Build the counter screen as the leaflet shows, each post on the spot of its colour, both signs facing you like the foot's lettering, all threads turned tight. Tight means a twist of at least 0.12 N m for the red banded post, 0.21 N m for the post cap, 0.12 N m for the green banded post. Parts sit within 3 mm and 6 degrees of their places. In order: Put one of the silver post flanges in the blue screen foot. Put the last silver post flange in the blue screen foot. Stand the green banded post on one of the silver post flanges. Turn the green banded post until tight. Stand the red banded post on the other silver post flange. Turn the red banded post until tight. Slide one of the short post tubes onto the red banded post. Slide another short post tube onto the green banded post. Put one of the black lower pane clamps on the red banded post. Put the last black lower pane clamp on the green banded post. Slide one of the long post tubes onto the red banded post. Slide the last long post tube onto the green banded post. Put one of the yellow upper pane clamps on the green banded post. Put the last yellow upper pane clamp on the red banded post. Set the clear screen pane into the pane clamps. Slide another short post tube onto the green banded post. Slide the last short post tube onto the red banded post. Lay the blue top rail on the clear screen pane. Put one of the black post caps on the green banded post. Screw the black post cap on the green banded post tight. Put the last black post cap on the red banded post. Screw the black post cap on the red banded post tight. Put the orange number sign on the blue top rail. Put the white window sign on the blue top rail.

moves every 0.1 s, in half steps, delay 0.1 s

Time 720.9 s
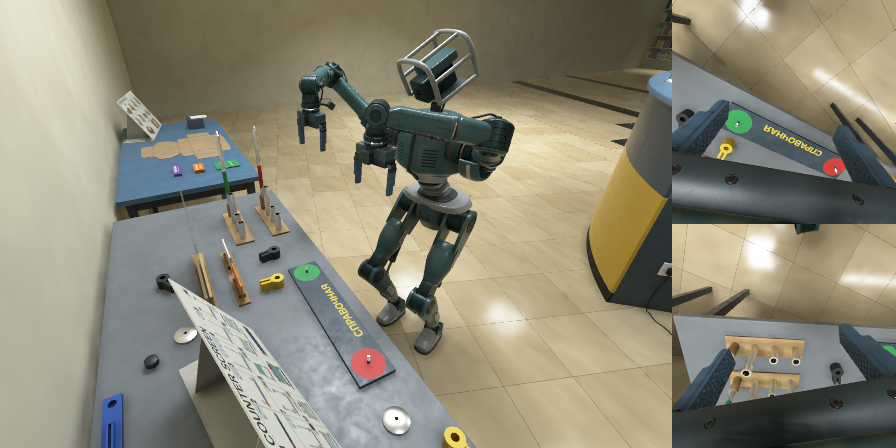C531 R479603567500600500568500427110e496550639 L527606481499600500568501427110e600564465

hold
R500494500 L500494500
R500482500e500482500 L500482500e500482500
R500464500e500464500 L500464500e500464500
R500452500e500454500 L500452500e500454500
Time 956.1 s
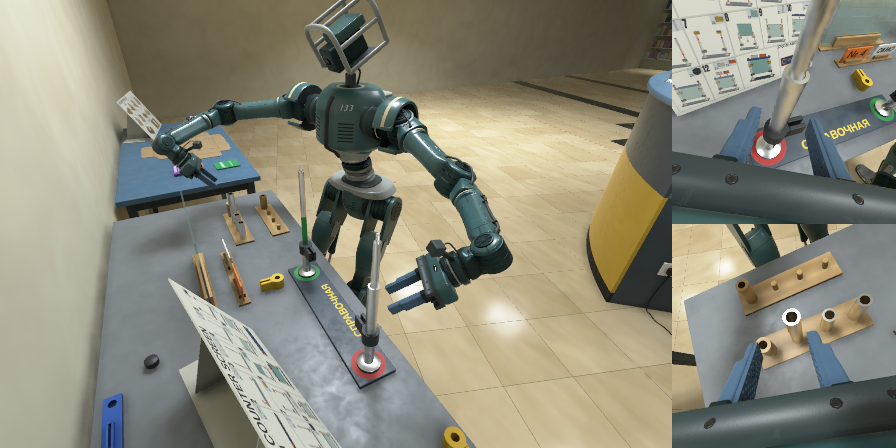C531 R387634547564575516524500403048e390581603 L527623382418557504504500600048e577589455

R494550507503530477500
R495554504503530477500
R497554503501528478500
R499534503501518487500
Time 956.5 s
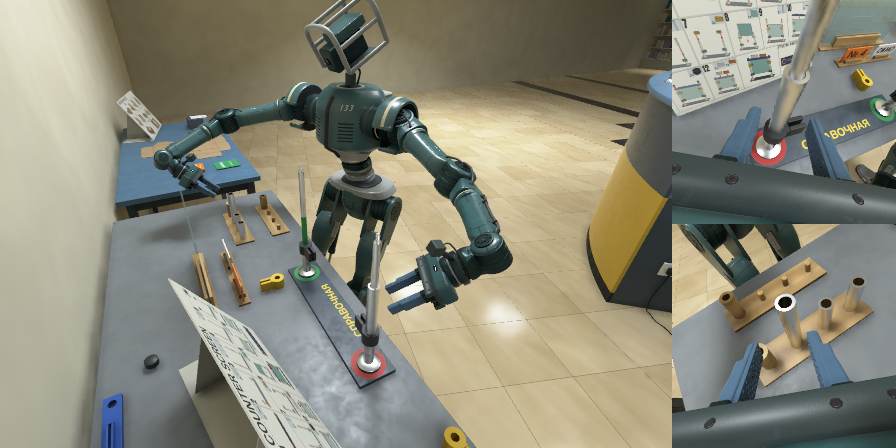C531 R385645549578562501502500400048e391589602 L527623382418557504504500600048e577589455

hold
R500500500
hold
R504504498
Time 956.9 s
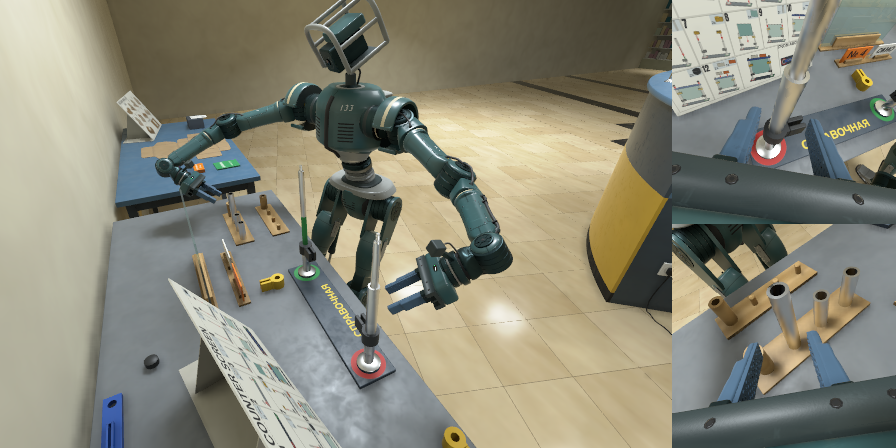C531 R385649549582557495494500400048e392593601 L527623382418557504504500600048e577589455

R528516494e499498513
R555532490500498500500e500502524
R567538492e502508528
R561540494e504512524
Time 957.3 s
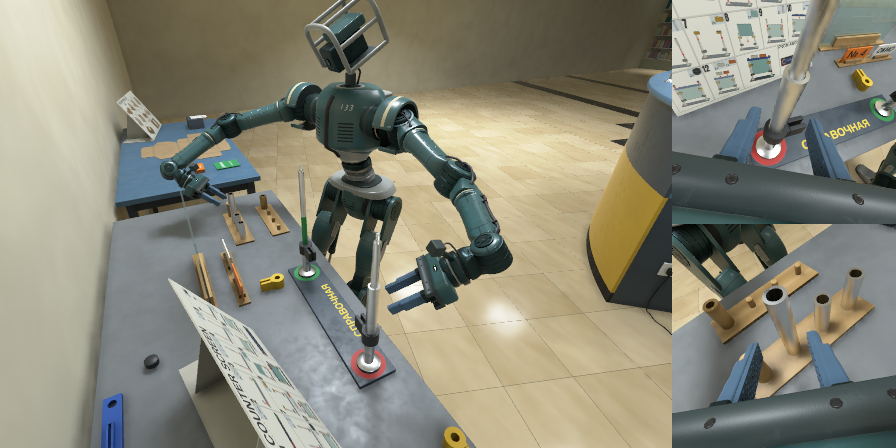C531 R391653548582557496495500400048e392593604 L527623382418557504504500600048e577589455

R547532496
R534524498
R519512498
hold
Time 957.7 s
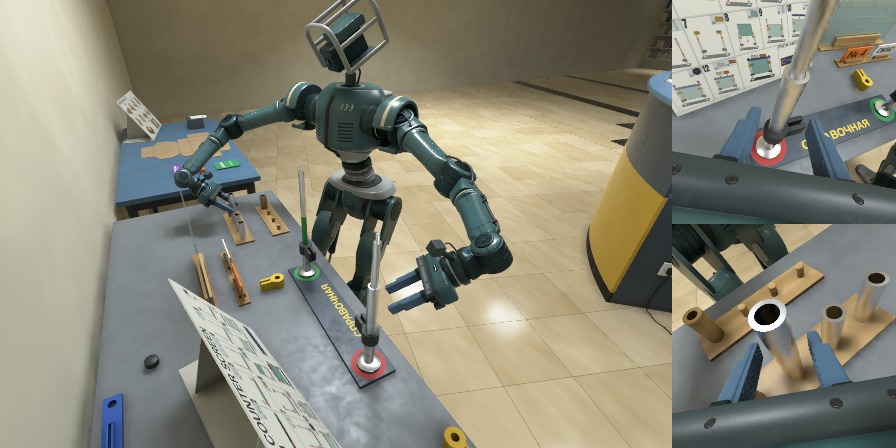C531 R402660547582557496495500400048e393595607 L527623382418557504504500600048e577589455

hold
R498500501500500500460
R498500501500500500460
R500500500500500500460
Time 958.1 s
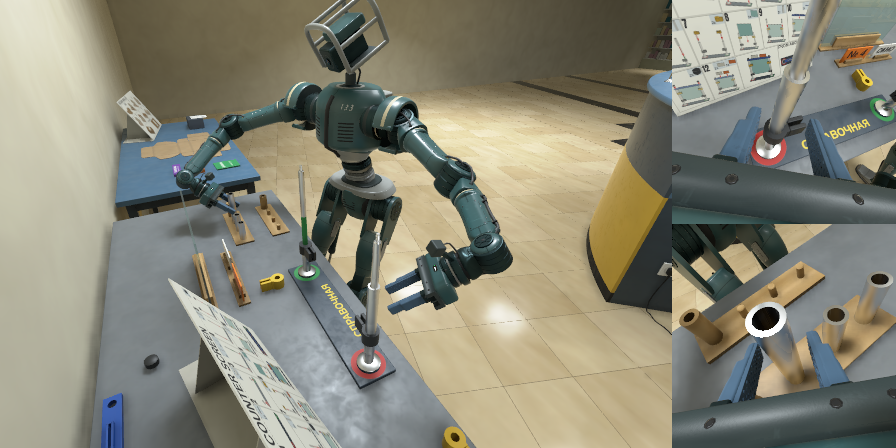C531 R403660547582557496495500400043e393596608 L527623382418557504504500600048e577589455

R500500500500500500462
hold
hold
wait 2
R500480500
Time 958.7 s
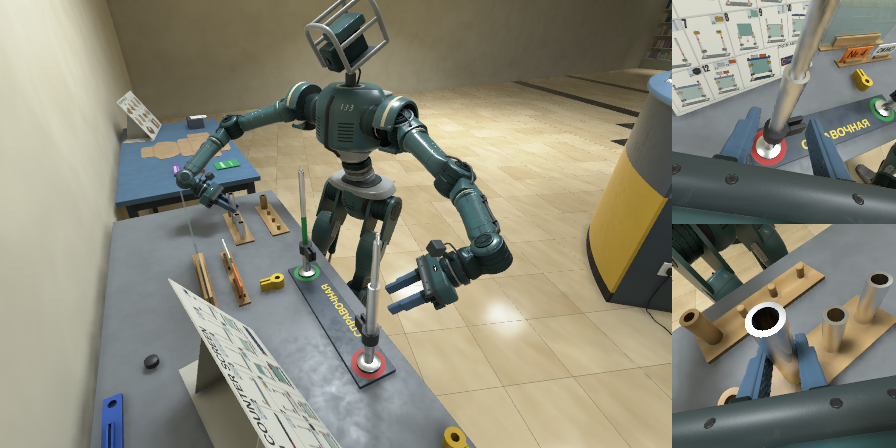C531 R403660547582557496495500400024e393596608 L527623382418557504504500600048e577589455

R500458500
R500446500
R503442497
R510424489500502500500
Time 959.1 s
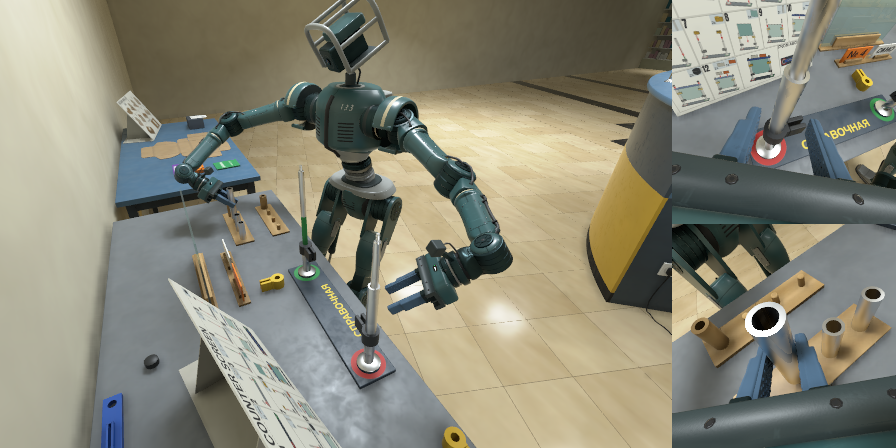C531 R403653547582558496495500400024e392593610 L527623382418557504504500600048e577589455

R521406479500504500500e495460522
R531400473500506500500e495460518
R539402465499506498500e497466512
R545408460499506498500 Le503494501
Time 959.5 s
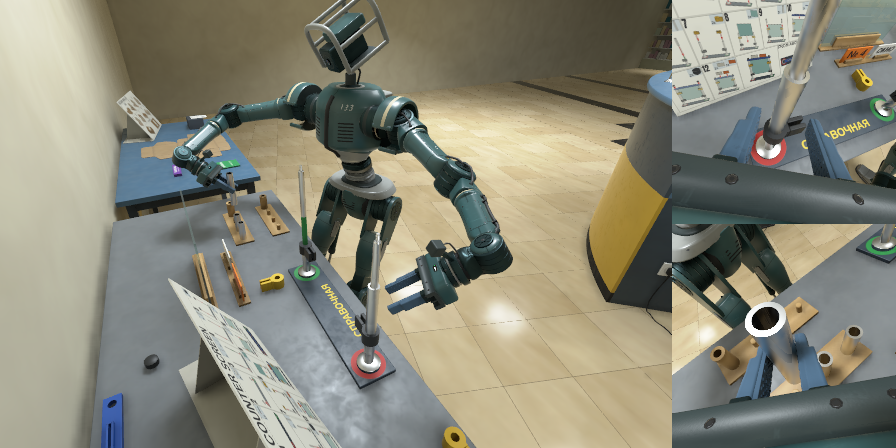C531 R407635543581558493492500400024e391585615 L527623382418557504504500600048e577589455

R550414455499506498500
R557420452499506498500
R562424448500506500500
R563428445500506500500
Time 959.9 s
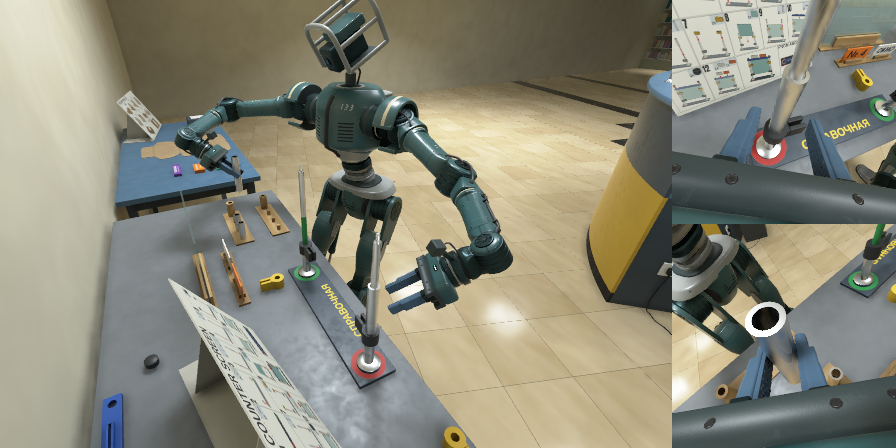C531 R418616534581558490488500401024e391580614 L527623382418557504504500600048e577588455

R567432443500506500500
R568436443499506498500
R569438440499506498500
R571442439500506500500e501472445 Le499500498
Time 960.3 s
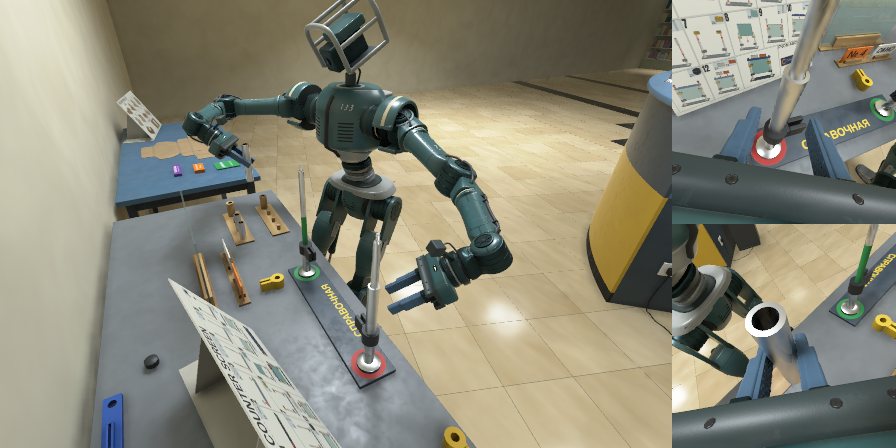C531 R432602523581558486483500401024e390576606 L527623382418557504504500600048e577588455

R573444438500506500500e504466441
R573446438500506500500
R572446436500506500500
R572446436497506499500
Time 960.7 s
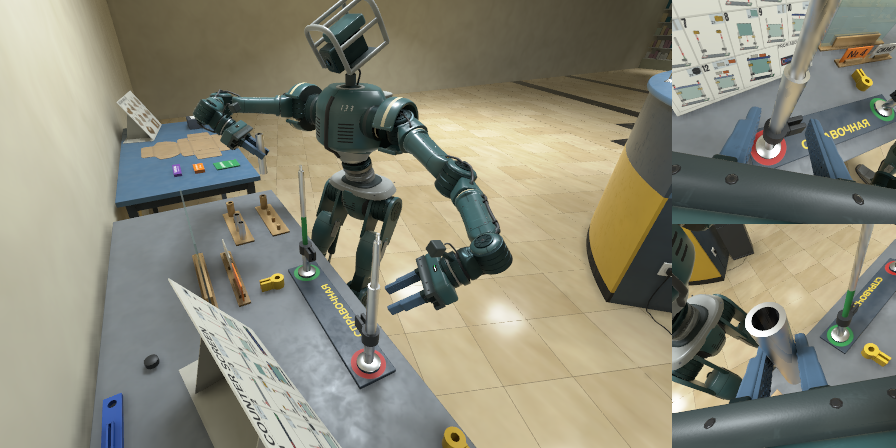C531 R448590510580558483479501402024e391570593 L527624382418557504504500600048e577589455

R572448436497506499500
R575450437500506500500
R575448437500506500500e532456430
R575446437498508501500e537456432
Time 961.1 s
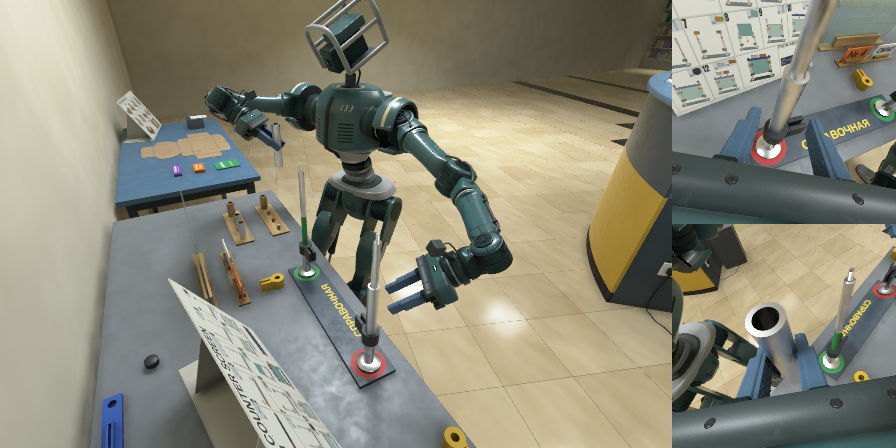C531 R464579497579558480476500403024e395563578 L527623382418557504504500600048e578588455

R573446438498508501500e542472428
R571446439499506498500
R566448442499506498500
R541466464
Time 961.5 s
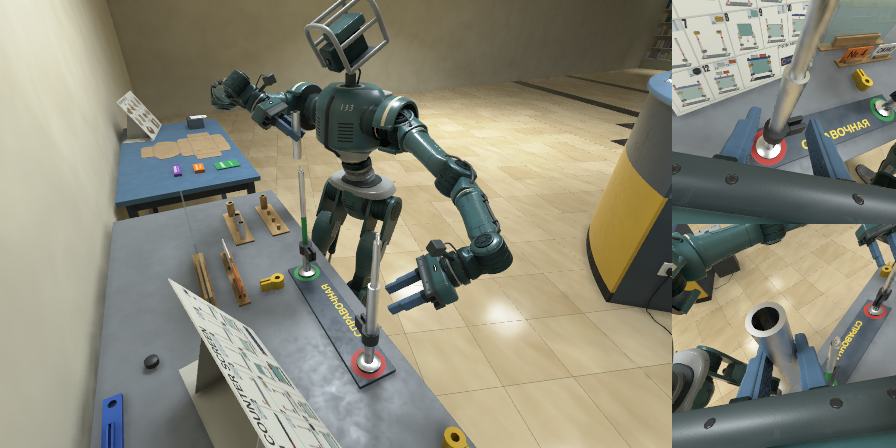C531 R480567484578558477471500404024e404556562 L527623382418557504504500600048e577588455

R515486489
hold
hold
hold
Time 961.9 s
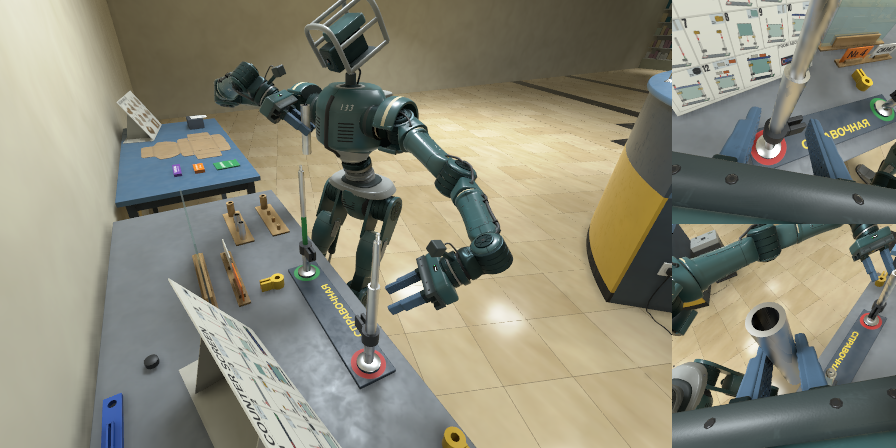C531 R485563479578557475469500405024e408553558 L527623382418557504504500600048e577588455

hold
R492502473
R482504447499500498500
R483508439
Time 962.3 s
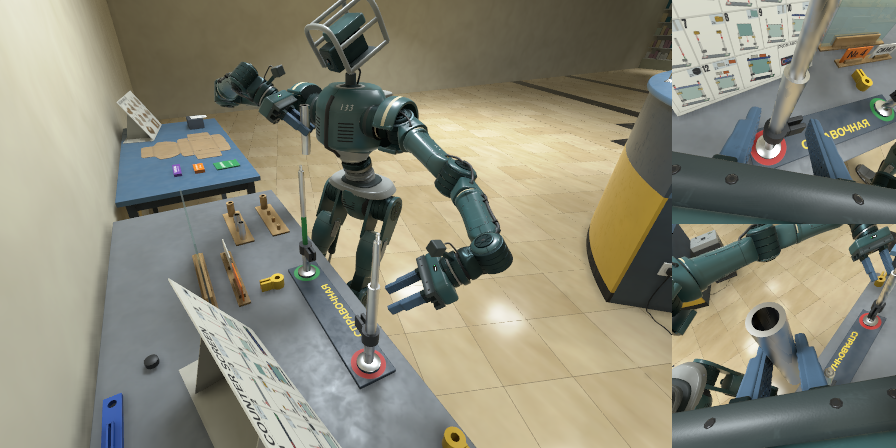C531 R485563477578557475469500405024e409553556 L527623382418557504504500600048e577588455

R486510449
R491512471
R496516491
R500522500
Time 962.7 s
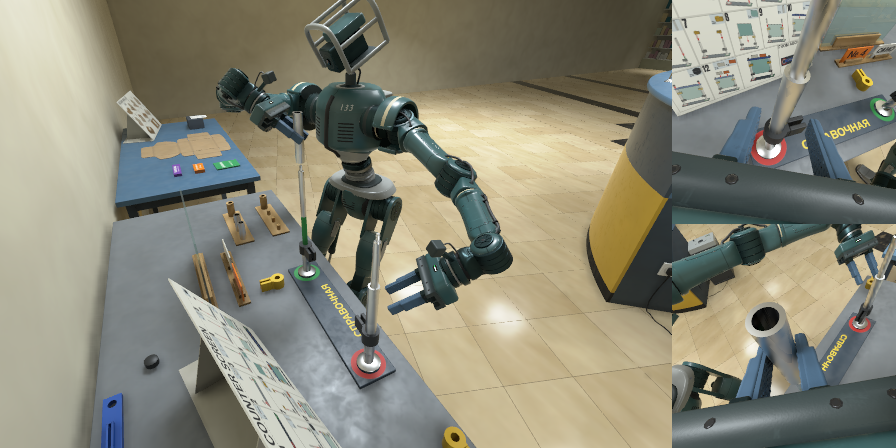C531 R482565467578557475470500405024e415556549 L527624382418557504504500600048e577588455

R501526502
R500526500
R500524500502500499500
R500516500
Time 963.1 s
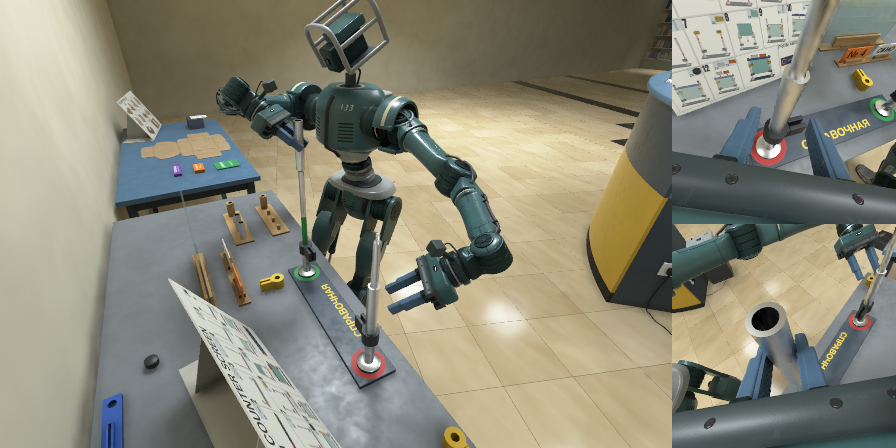C531 R482570467578557475469500405024e413559550 L527623382418557504504500600048e577588455

hold
hold
hold
hold
R500536500e494510505
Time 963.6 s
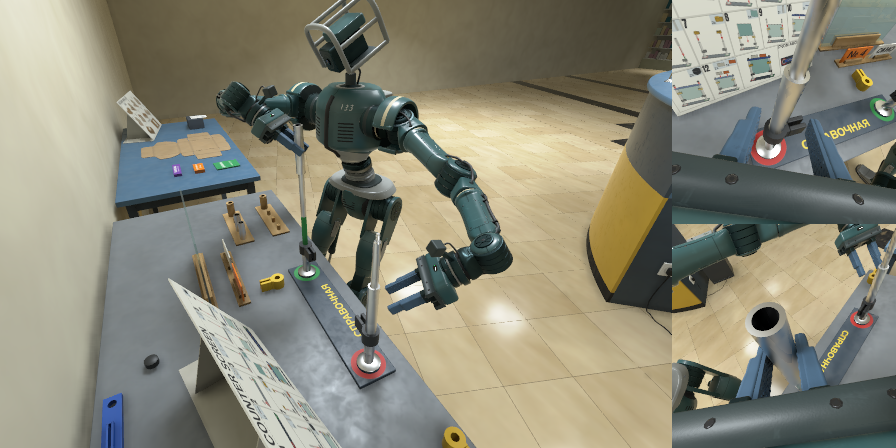C531 R482572467579557475469500405024e413560550 L527623382418557504504500600048e577588455

R500576500
R500594500
R498592501
R501592502
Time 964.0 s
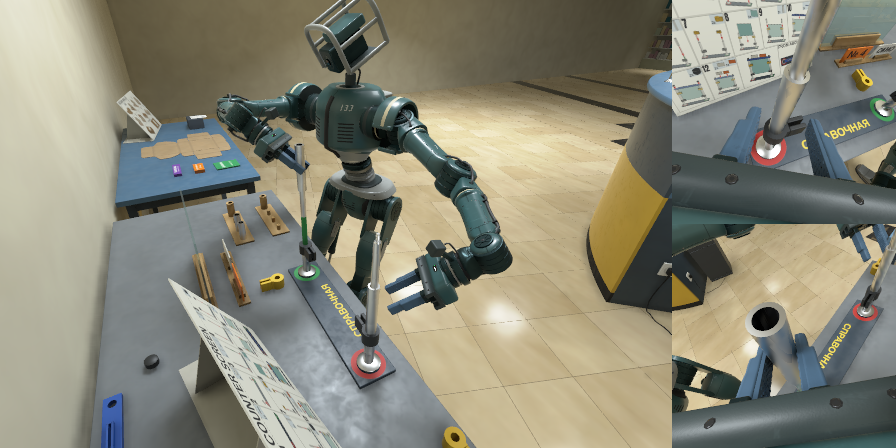C531 R482587467579556475470500405024e411566550 L527623382418557504504500600048e577588455

R501592502
R501594502e496544506
R501592502
R501592502
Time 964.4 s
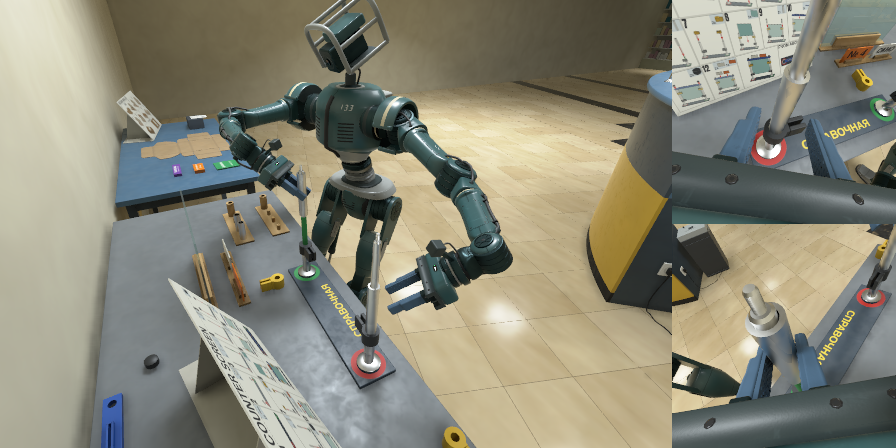C531 R482607467579556475469500405024e410577551 L527623382418557504504500600048e577588455

R501590502
R501584502
R502574504
R502552504
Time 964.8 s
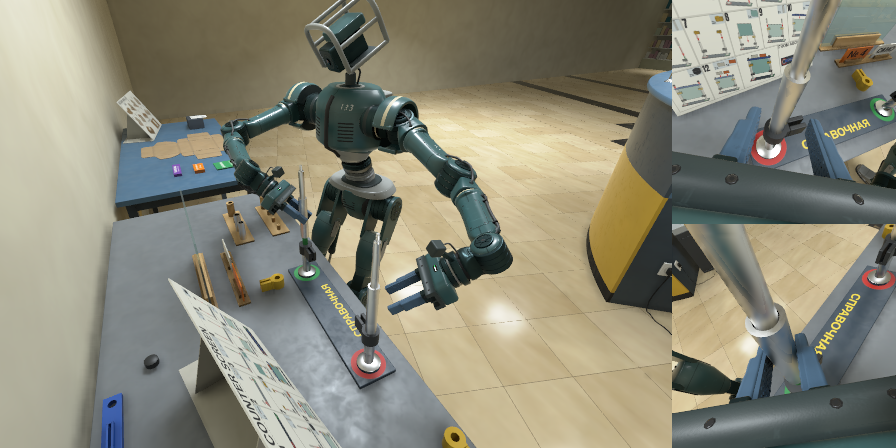C531 R482625466579556474469499405024e411588551 L527624382418557504504500600048e577588455

R502530504e504508498
R502514504
hold
hold
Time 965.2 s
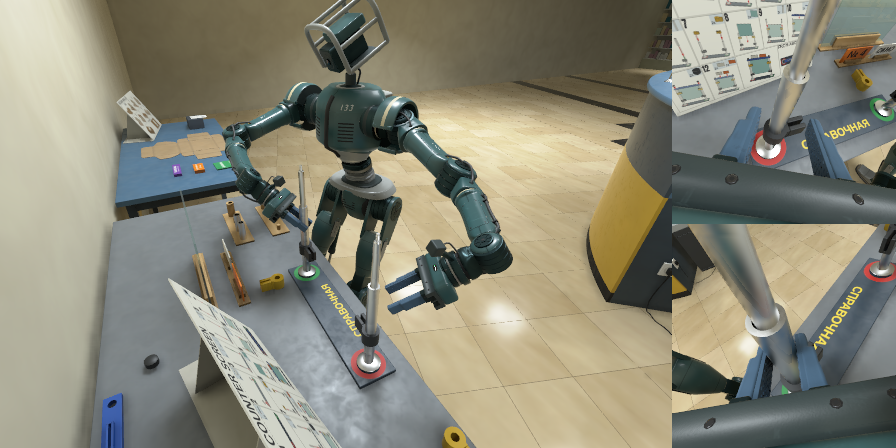C531 R482630466579556474469499405024e412591551 L527623382418557504504500600048e577588455

hold
R502508504503500501524 L524468500
R497506503 L549436502
R479488507 L560420506
R460468514 L554420508
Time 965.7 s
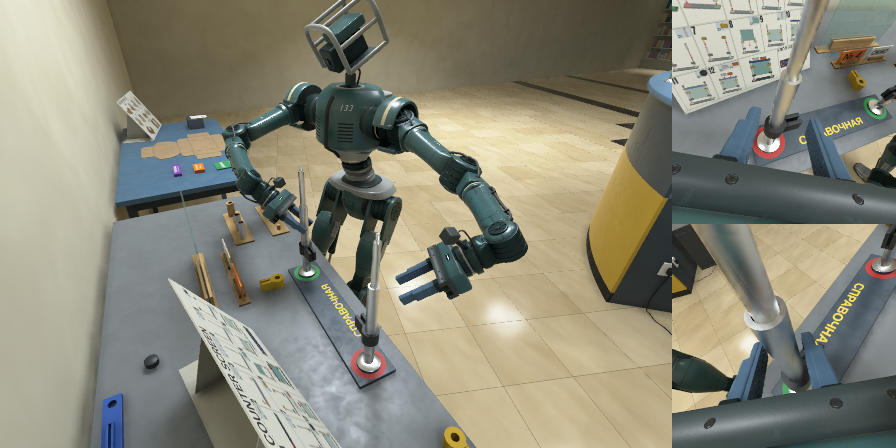C531 R481631467578557475469500405041e412591552 L533615383418557504504500600048e580585456

R450462516 L547418507
R447462518 L543416507
R436472533 L533412509
R421480549 L517410514
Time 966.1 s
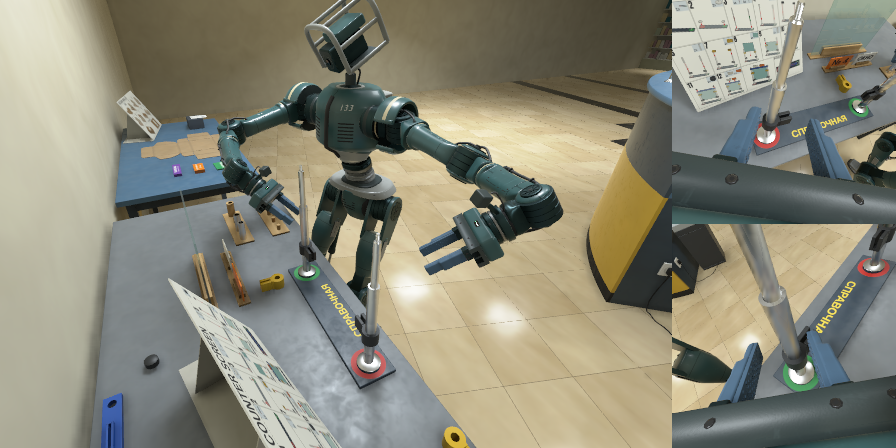C531 R470623471578557474469500405048e407588557 L543597384418557504504500600048e584578456

R416486558e458488563 L488416521
R416486558 L461428526
R416486558 L449450534
R416486558 L450474540
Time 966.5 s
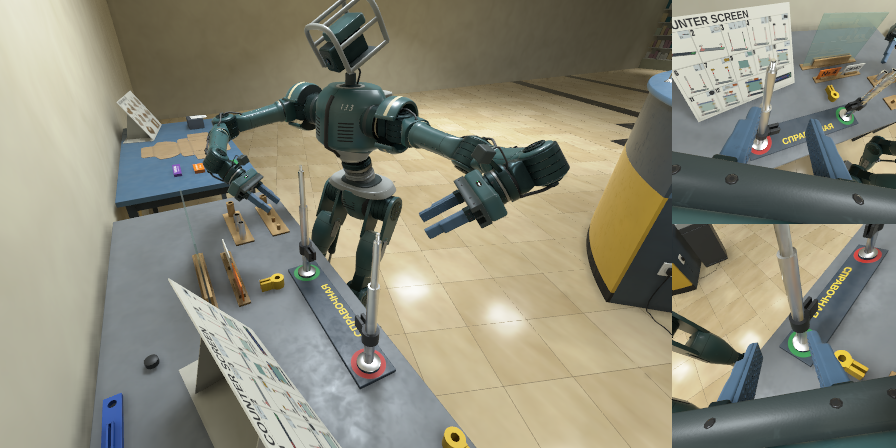C531 R452620483578557474469500405048e398585570 L540580389418557504504500600048e587573458

R416486558 L468490530
R416486558e480486553
R416486556 Le505494502
R423486553
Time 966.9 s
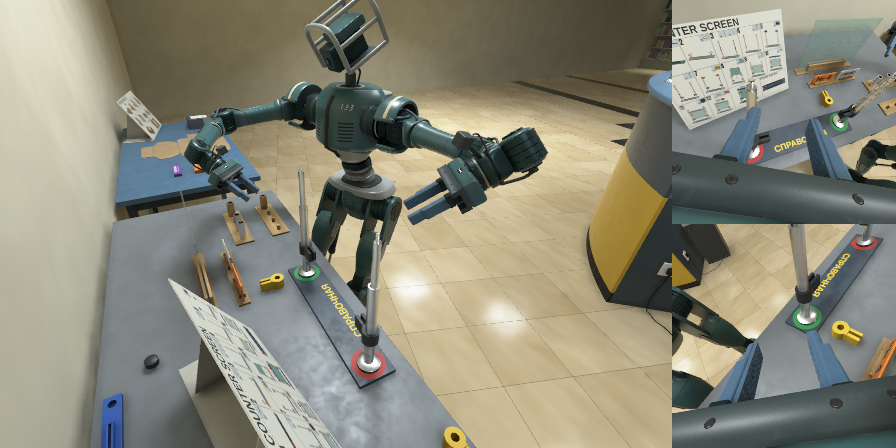C531 R434617495578557474469500405048e393584584 L534578394418557504504500600048e592575460

R452492535
hold
hold
hold
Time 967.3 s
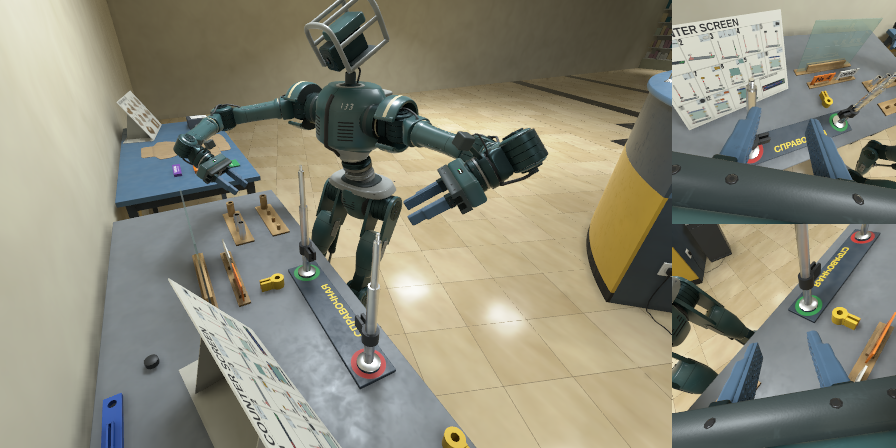C531 R426616501578557474469500405048e391582590 L534578394418557504504500600048e592574461

hold
hold
B500501500
B501505500
B502511500
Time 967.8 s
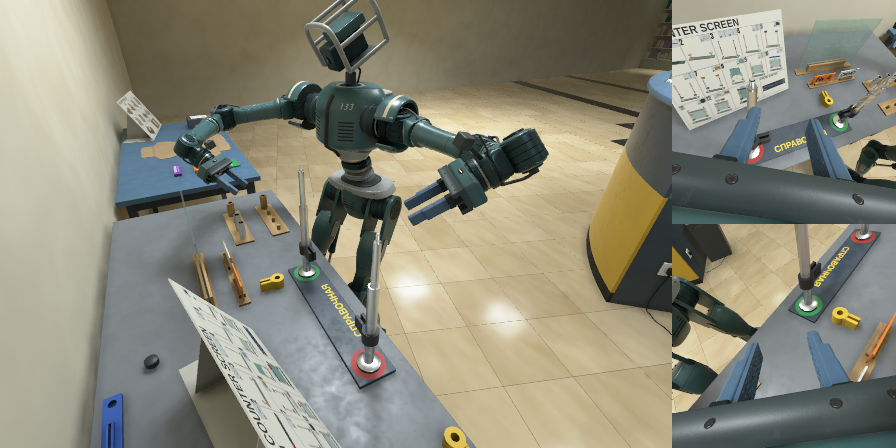C531 R426616500578557475469500405048e392582590 L534578394418557504504500600048e592574460

B503516499
B503521499
B504526498
B505530498
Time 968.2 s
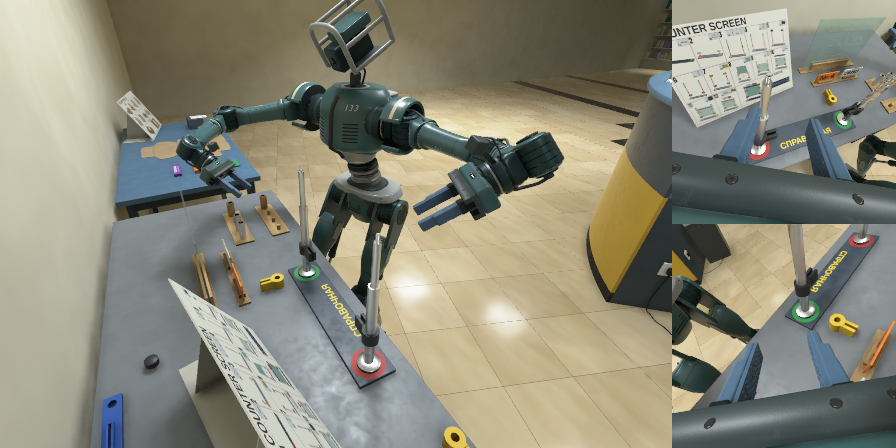C531 R430616495578557474469500405048e395582585 L539578388418557504505500600048e596574455

B506533498
B506535499
B506536498
R500500500 B506537498
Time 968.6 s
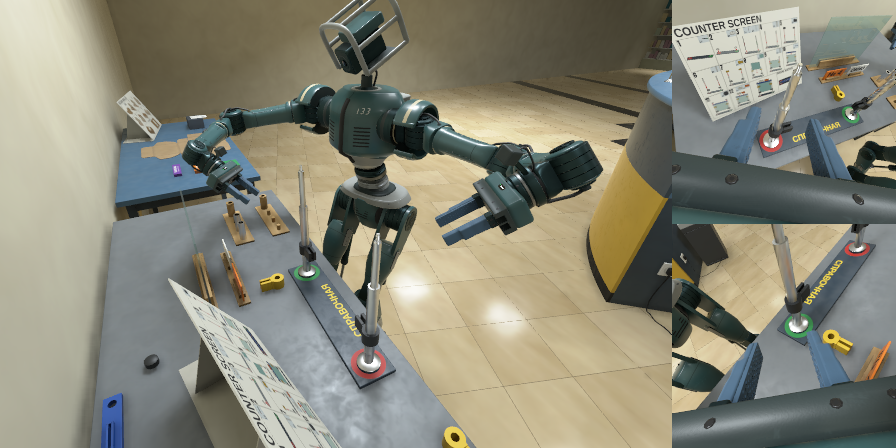C531 R439616484578557474468500405048e404582575 L547578376418557504505500600048e604574444

B506536498
B506535498
R500500500499500498500 B506533498
B505530498
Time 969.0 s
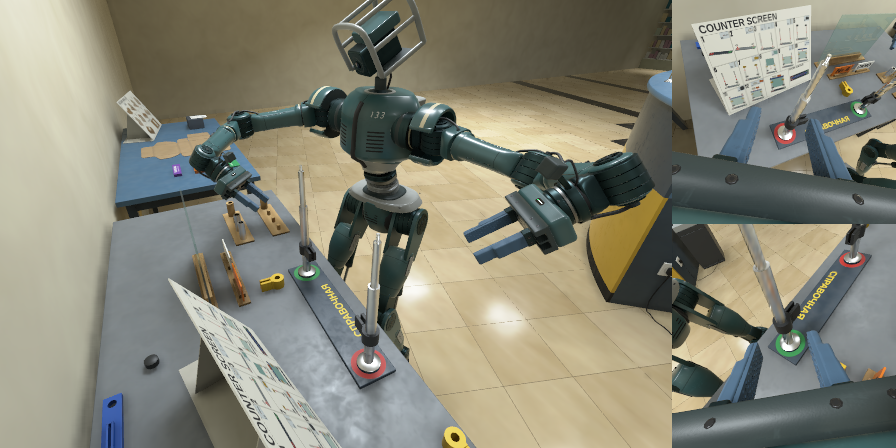C531 R448616472578557474468500405048e414582563 L555578364418557505506500600048e613574431

B505526499
B504522499
B503517499
B502512499
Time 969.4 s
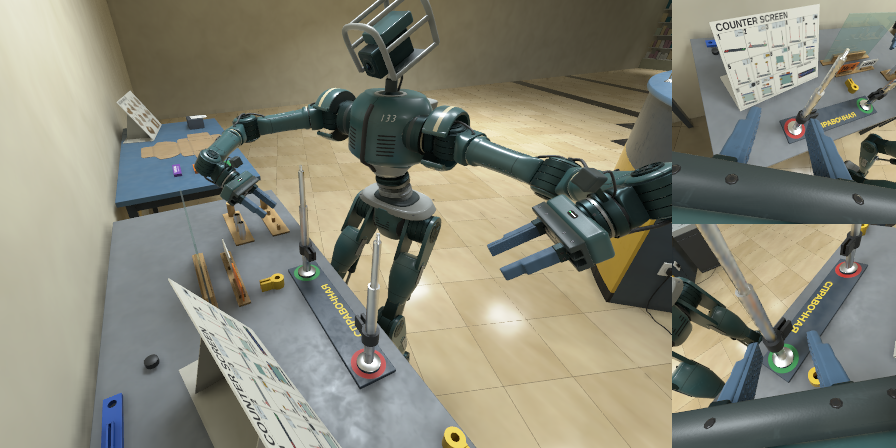C531 R455616464578556473467500405048e421582555 L561578355418557505506500600048e620574422

B501507500
B501503500
B503505500
B507511500
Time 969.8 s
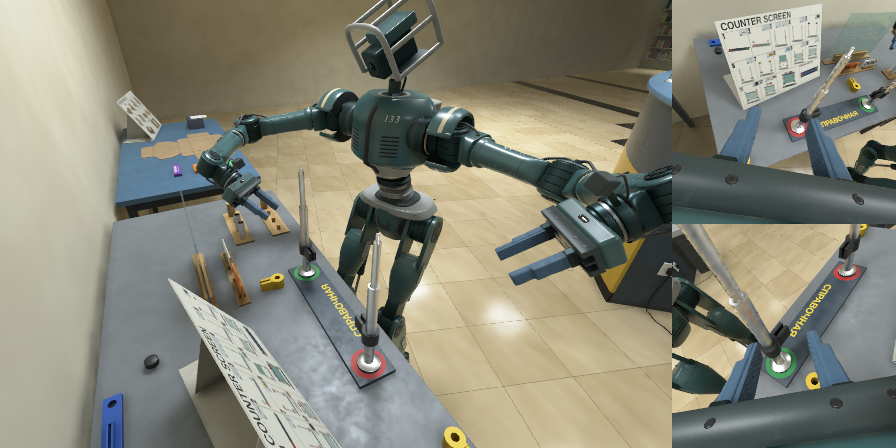C531 R456616462578556473467500405048e424582552 L563578353418557505506500600048e622574419

B511518500
B514523500
B517528500
B519532500
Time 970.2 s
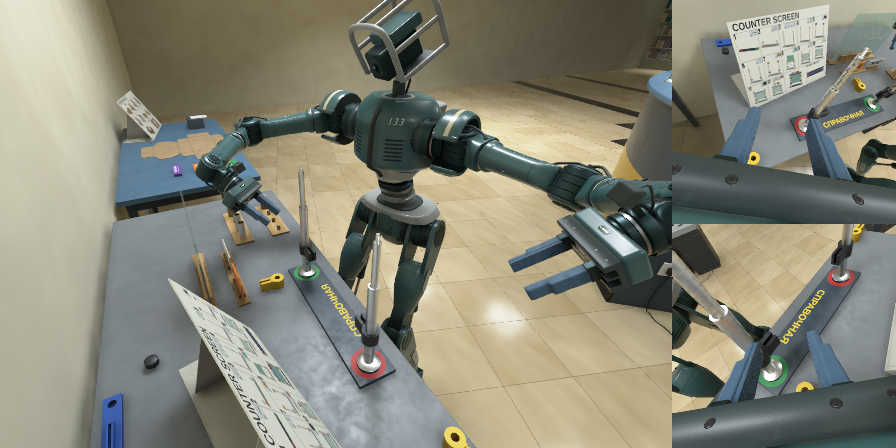C531 R459616453578556473467500406048e426582544 L565578344418557505506500600048e624574411

B520534500
B521535500
B522536501
B522536501
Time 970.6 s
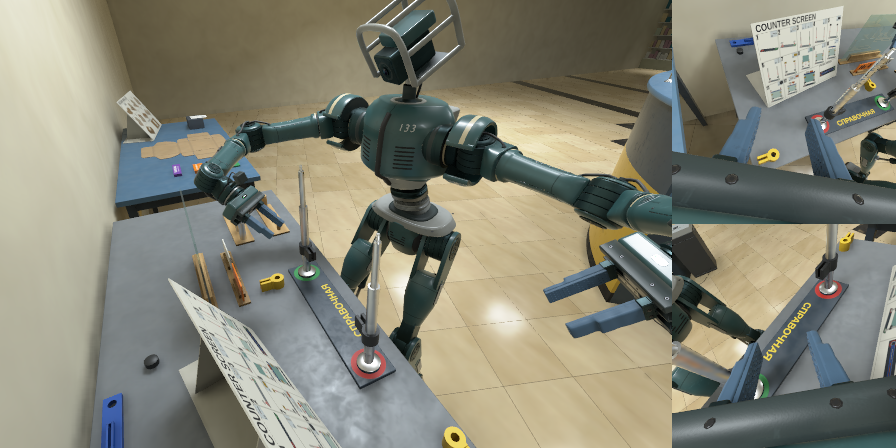C531 R464616436578556473467500405048e430582529 L570578327418557505506500600048e629574395

B521534500
B519531500
B516527500
B513522500
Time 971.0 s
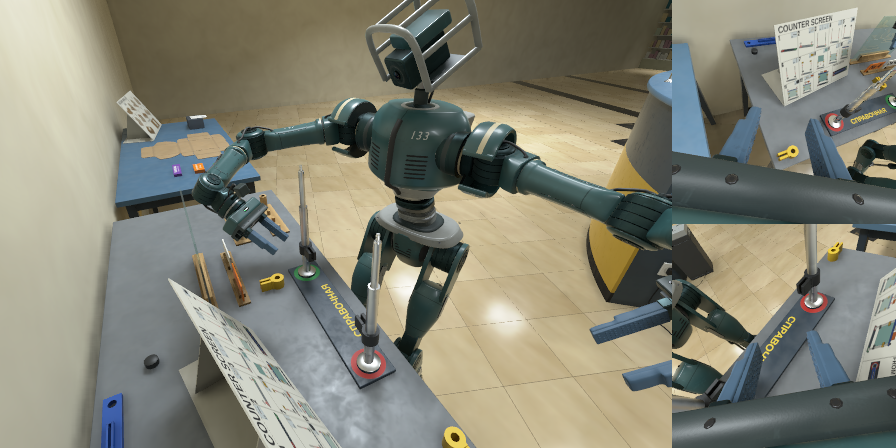C531 R468616420578556473467500405048e435582512 L575578311418557505506500600048e634574379

B511517500
B508512500
hold
hold
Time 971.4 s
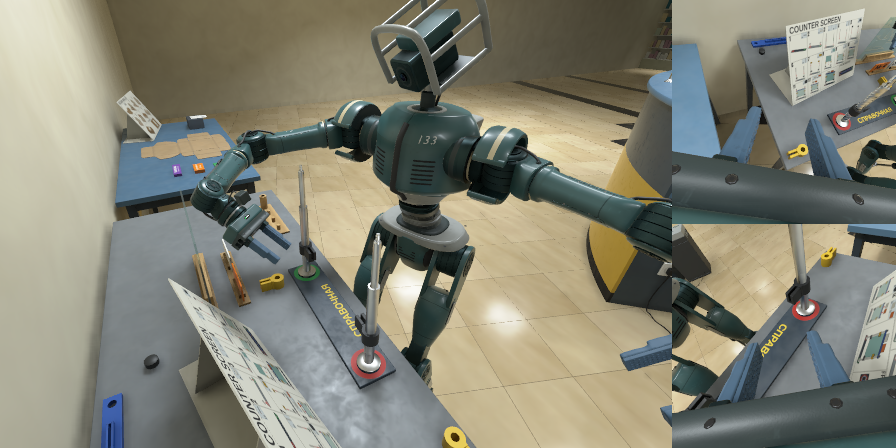C531 R470616412578556473467500405048e438582503 L577578303418557505506500600048e636574370

hold
hold
hold
hold
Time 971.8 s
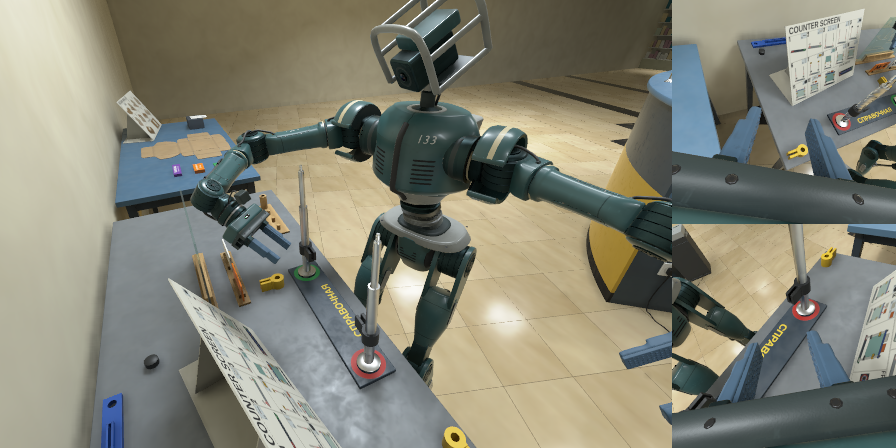C531 R470616413578556473467500405048e438582503 L577578304418557505506500600048e636574370

hold
R481500541 L477512526500514496508
R462498581 L453524552498530490500
R452498598 L446526564497538488500
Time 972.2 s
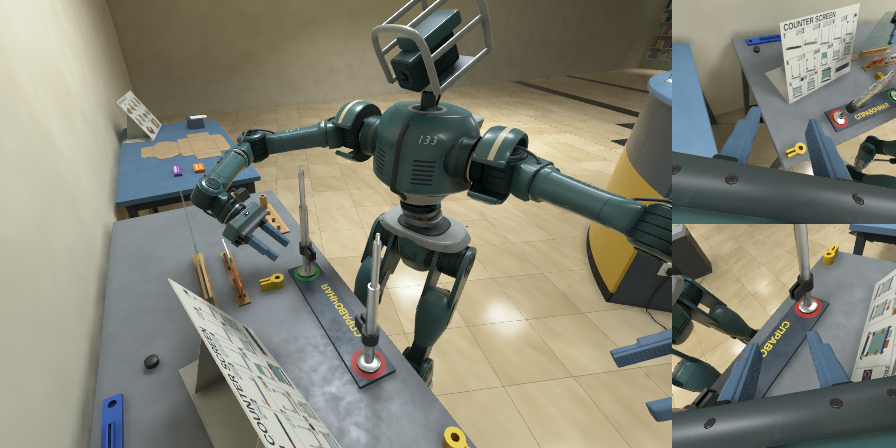C531 R468616418578557473467500406048e437582506 L574580307420559511513500599053e636574370

R454498598 L453520561497538488500
R456498597 L461520555497536488500
R456498597e508488575 L469516552497536488500
R456496597e512482576 L474512549495536489500
